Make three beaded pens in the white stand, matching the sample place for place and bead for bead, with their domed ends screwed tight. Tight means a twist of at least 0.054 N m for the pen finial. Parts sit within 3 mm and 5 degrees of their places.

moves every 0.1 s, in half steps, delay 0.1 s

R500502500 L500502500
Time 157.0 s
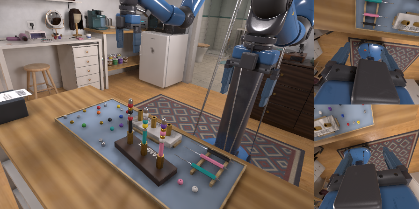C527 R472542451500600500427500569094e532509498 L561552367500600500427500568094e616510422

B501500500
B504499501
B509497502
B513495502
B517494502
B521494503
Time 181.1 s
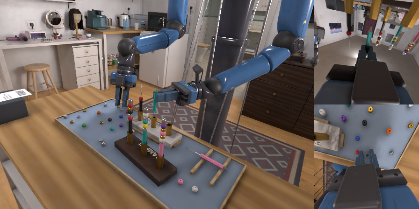C527 R469594424493596472403500523019e525522501 L503565391409504458542500409010e622520432

L500516503501500496500
L500512503
L501506501
hold
hold
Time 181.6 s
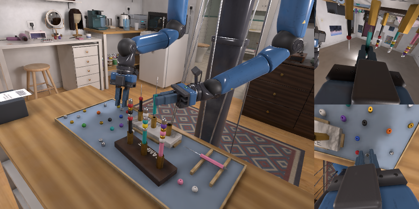C527 R469594424493596472403500523019e525522501 L502569391409507458542500409010e621520432

hold
hold
R501510501 L500506503
R501520501 L500514503
R501522501 L500516503
R501518501500500500491 L500516503
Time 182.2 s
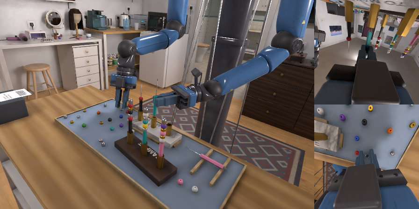C527 R469596424493596472403500523019e524522501 L503570391409507458542500409010e620521432

R501512501 L500520503
L501522504
L501532504
L499536501
L499524501
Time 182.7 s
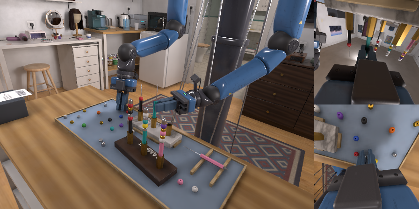C527 R469599424493596472403500523011e524522500 L503576391409506458542500409011e616521430

L501514501
hold
hold
hold
R501500501
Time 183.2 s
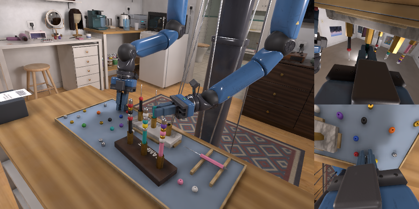C527 R469599424493596472403500523011e524522500 L502579391409506458542500409010e614522430

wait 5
L500502503500500500512
hold
R501500501
hold
R501492501 L508498506
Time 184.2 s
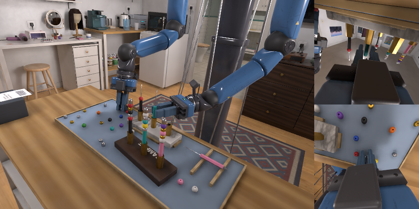C527 R469599424493596472403500523011e524522500 L502580391409506458542500409022e613522430

R501482501500502500500 L518498510500498500500
R503462500500506500500 L529498513499498493500
R507438496500512500500 L539500515499500482500
R513420487500516500500 L542502512498504472500
R522412476500518500500 L538502508496506467500
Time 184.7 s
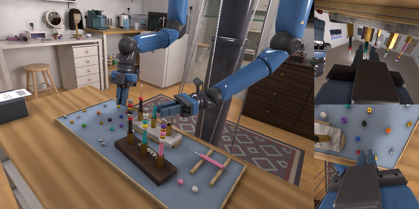C527 R469590424492596472404500528011e525522502 L508580393410513457542496410022e621521431

R532416464500518500500 L532504505498508466500
R539424451500518500500 L531504503499514465500
R545430446499518499500 L531504498499516467500
R548432443499518499500 L531506492499518470500
R548438446500516500500 L533508488499522470500
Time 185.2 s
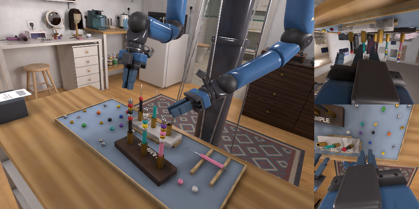C527 R478568413487596474410500545011e522522500 L518581393415540466529483406022e633517439

R542444451500514500500 L534506481500524472500
R533456462500512500500 L536508474499524470500
R526468472499508499500 L534510472499524470500
R516484482499506499500 L533510471498524472500
R507504493500506500500 L530510468498524472500
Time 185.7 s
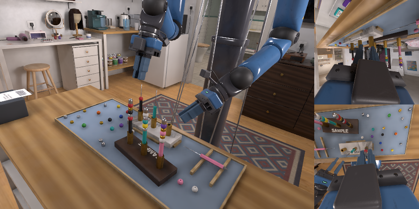C527 R488554400483596476417500556011e519522489 L527583387424563484502477403022e626517449

R503514500500504500500 L527510465499522470500
R500516503 L525508462498522469500
R501512501 L523508461496520470500
R501506501 L520508461496518470500
L519508459496518467500
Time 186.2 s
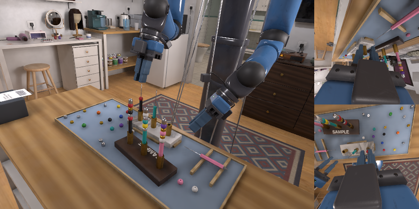C527 R489557399483596476419500558011e519522489 L534585377441581496475478406022e615520443

L518506458496518467500
L518506458496518467500
L518506458496518467500
L516506459495518469500
L518506461495518469500
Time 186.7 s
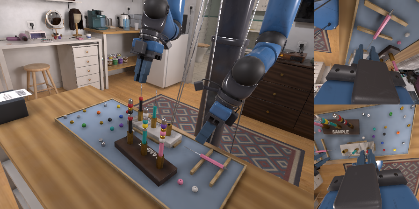C527 R489557399483596476419500558011e519522489 L539587365468595501454486413022e605522429

L516508465495518469500
L512514472496516470500
L509518483498514475500
L504514493497510483500
L503508500497506491500
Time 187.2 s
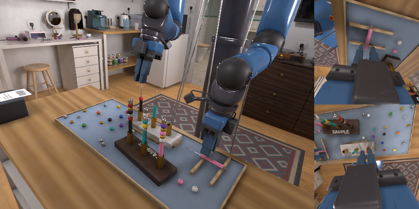C527 R489557399483596476419500558011e519522489 L543591356496600501438498422022e596522418

L501504501
hold
hold
hold
hold
R501502501 L501510501
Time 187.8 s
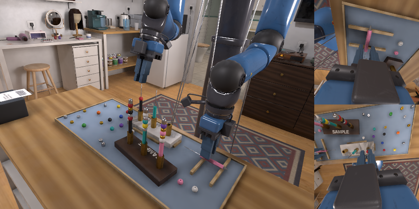C527 R489557399483596476419500558011e519522489 L543592355500600500436500423022e595521417

R503506503 L501520501
R501508501 L501522501
R500508500 L501518501500500500486
R500508500 L501510501
R500506500
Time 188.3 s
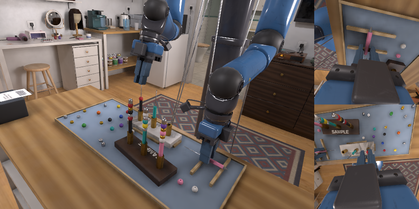C527 R489558399483595476419500558011e519522489 L543597355500600500436500423022e594521416

R501504501
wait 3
L501500501500500500497
hold
hold
R500510503
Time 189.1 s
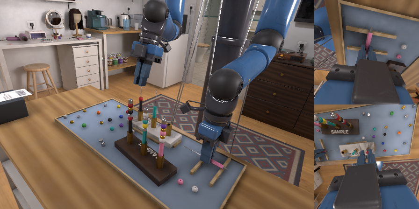C527 R489559399483596476419500558011e519522489 L543597355500600500436500423011e594521416

R501522501
R503536503
R503546503
R503538503
R503522503500502500508
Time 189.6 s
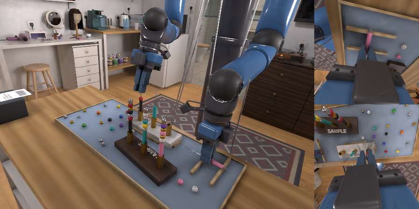C527 R489567399483596476419500558011e519522491 L543597355500600500436500423011e594521416

R501510501
hold
hold
R501496501500498500503 L501498501
R501486501 L501492501501496507500
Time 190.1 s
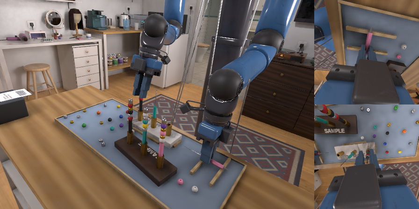C527 R489570399483596476419500559019e519522491 L543597355500600500436500423011e594521416

R501474501 L500486503501494513500
R503454503 L497480508504490521500
R503436503500502500500 L491476514505486528500
R501432501500504500500 L486474517505484531500
R500440503500504500500 L483476520505484531500
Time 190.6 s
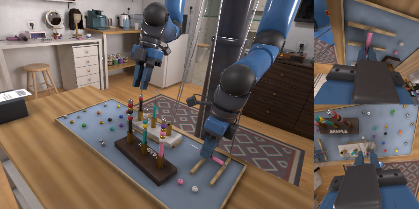C527 R489560399483596476419500559022e519522490 L542593357485599502442493419011e598522420

R494460503500504500500 L480478522507484533500
R486484503500506500500 L478478521505484534500
R476516504 L478478521504484533500
R467542507500504500500 L478478524505482531500
R456564506500504500500 L478478524507482533500
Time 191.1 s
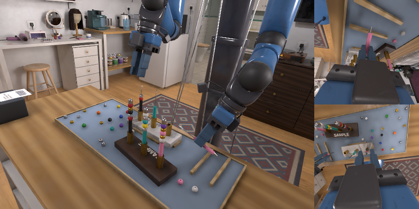C527 R486553399482596477421500562022e518522487 L536586362455589502460482410010e604522429

R446580508500504500500 L480476522505484534500
R443586508500506500500 L478476521505484534500
R443586508499506501500 L478478521507484533500
R442584506499506501500 L480478522505484531500
R443582508 L480476522504484533500
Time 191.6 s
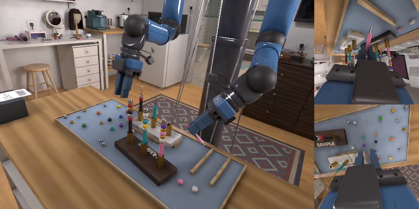C527 R471574401481596478425500566022e516522487 L530580368430571497482478404010e610521439

R453570506499504501500 L478476524505484534500
R467558507 L477478522505484534500
R483542503499502501500 L478476521504484533500
R496526501 L480476522505484531500
R501512501 L480476522507484533500
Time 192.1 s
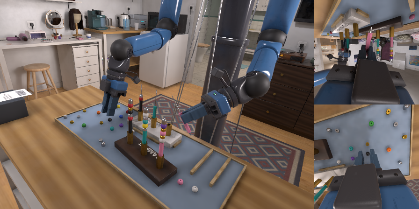C527 R460592402480596478427501568022e513521483 L523573373412547488504480402010e615520446

L478474521505484534500
L478474521505484534500
L480476522505484534500
L483482517505486531500
L487490513505486528500
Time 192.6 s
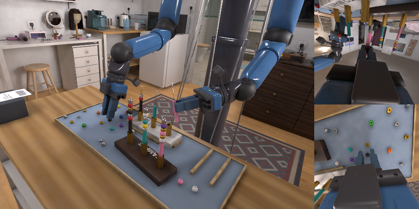C527 R460594402480596478427500568022e513521483 L517567379405519475523490403010e621518447

L493498507504488524500
L497506503503490520500
L500510500501492516500
L501514501
L501510501
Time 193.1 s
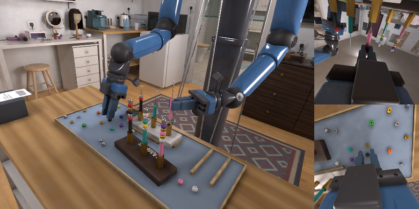C527 R460594402480596478427500568022e513521483 L515567381406500466534500406010e621519442

hold
hold
hold
hold
L500496503500504500500
L500492503500512500500
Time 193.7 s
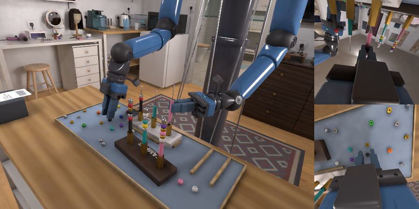C527 R460594402480596478427500568022e513521483 L515569381406500466534500406010e620520441

L501486501500520500500
L501482501500526500500
L500488503500526500500
L500494503501524499500
L500502503501526499500
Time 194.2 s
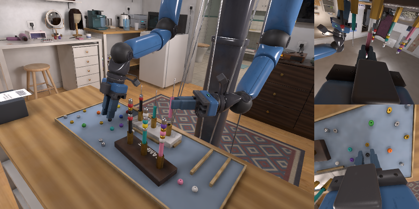C527 R460594402480596478427500568022e513521483 L515565381401500486514500401010e616520442

L500506503500528500500
L500508500500522500500
L501510501499516499500
L500512503
L501512501500502500500
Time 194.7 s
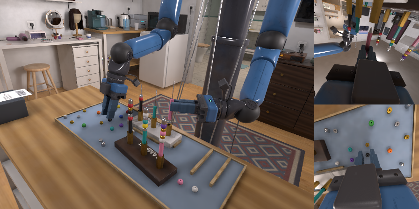C527 R460594402480596478427500568022e513521483 L515567381400501505495500400010e609522436

hold
hold
hold
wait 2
R501510501 L501508501
R501520501 L501514501
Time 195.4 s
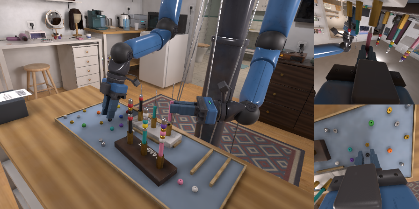C527 R460594402480596478427500568022e513521483 L515569381400501506494500400010e608522435

R500522503 L501516501
R500516500500500500489 L501518501
R500510500 L500520500
R501502501 L500520500
L503528503
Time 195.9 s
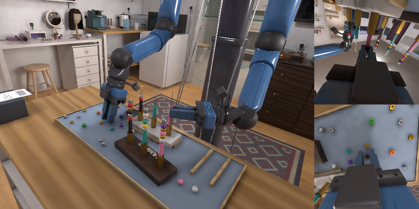C527 R460599402480596478427500568022e512521482 L515573381400501506494500400010e606522431

L501528501
L501530501
L501518501
hold
hold
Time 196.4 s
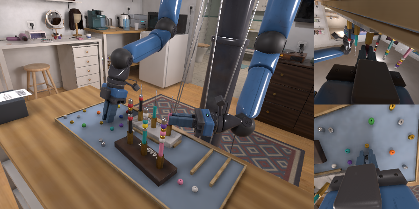C527 R460599402480596478427500568014e512521482 L515580381400500506494500400009e603522427

L501502501500500500513
hold
hold
hold
R501498501500502500500 L503498503
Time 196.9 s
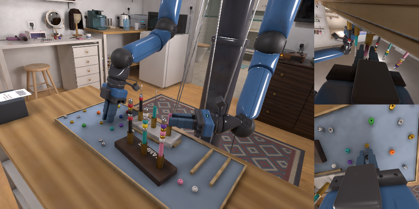C527 R460599402480596478427500568014e512521482 L515580381400500506494500400023e603522426

R503488503 L514498503
R506476503501504501500 L525496500500500497500
R520456500501510501500 L528488500499500490500
R533440499501514501500 L523480500497502483500
R545430498501516501500 L514474500498502472500
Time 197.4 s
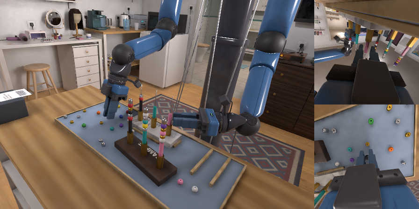C527 R462593402479596480430499571014e513521483 L519579381400504506494500400022e605522431

R552424499503518503500 L504470496498500466500
R555420499504518501500 L503476486496500465500
R557420498503518500500 L505490473496500465500
R554420495501520501500 L506506458498500466500
R552424497503520500500 L507518444498500466500
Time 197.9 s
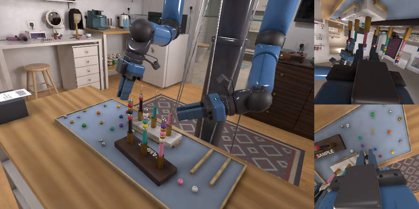C527 R476572401474596486443497582014e517522486 L521573377406535506493500400022e610521440

R547432497503516500500 L511524439498502463500
R540444498503512500500 L511524439496502462500
R531460501503510500500 L511522439496500462500
R520474500501508501500 L509522441498500463500
R510494502501506501500 L511524442496502465500
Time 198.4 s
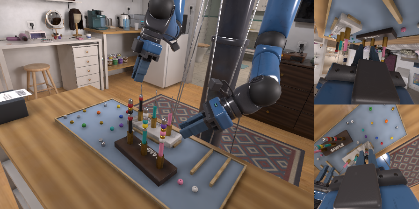C527 R487555400472596491455495589014e518521482 L523579360424565506492499400022e604522428

R504512501500506500500 L512524441495502463500
R501518501500504500500 L511522439496500462500
R501514501 L511522439496500462500
R501508501 L512522441496502462500
L512524441498502463500
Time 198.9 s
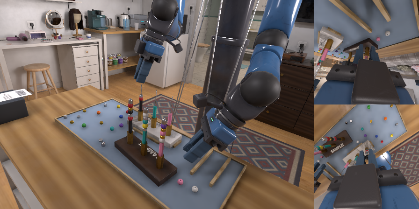C527 R488557400471595493459494591014e518521482 L526586343451587504491499400022e594520411

L511526448496500465500
L509526461496500467500
L506522477496500476500
L504516493497500486500
L503508503499500493500
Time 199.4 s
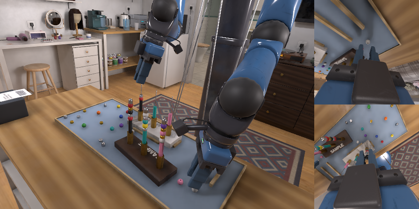C527 R488557400471595493459494591014e518521482 L528593330480598502490500400022e583514395

L501500501
hold
hold
hold
R503504503 L501512501
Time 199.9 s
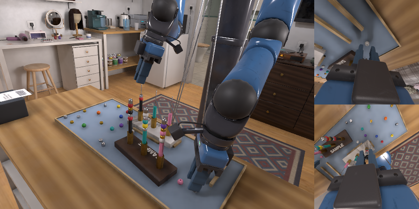C527 R488557400471595493459494591014e518521482 L528594330483598501490500400022e582513394

R503506503 L503522503
R501508501 L503522503
R499508501 L501518501500500500489
R499508501
R499506501
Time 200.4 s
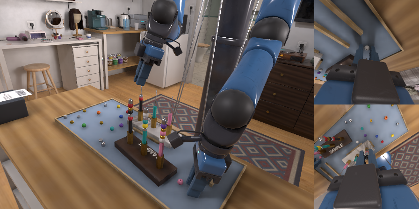C527 R488559400471595493459494591014e518521482 L528599330483599502490500401022e580512393

R501504501
hold
hold
L501500501
hold
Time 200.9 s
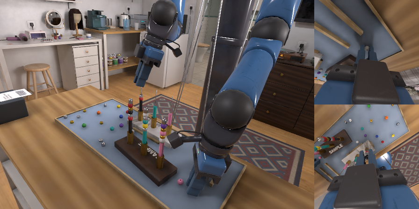C527 R488560400471595493459494591014e518521483 L528599330483599502490500400014e580512393

hold
hold
R501508501
R501518501
R503530503
R503536503
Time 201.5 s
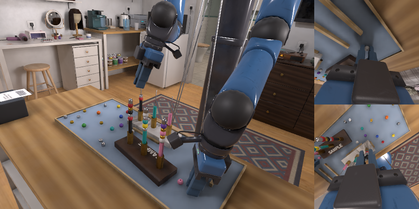C527 R488562400471595493459494591014e518521483 L528599330483599502490500400014e580512392

R501530501
R501520501500500500508
hold
hold
hold
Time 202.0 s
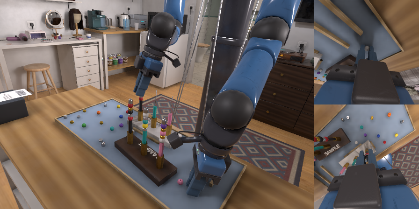C527 R488568400471595493459494591014e518521484 L528600330483599502490500400014e580512392

hold
hold
L500496503
R501490501 L500486503
R501476501 L501472504499498501500
R501462501 L498452516497494500500
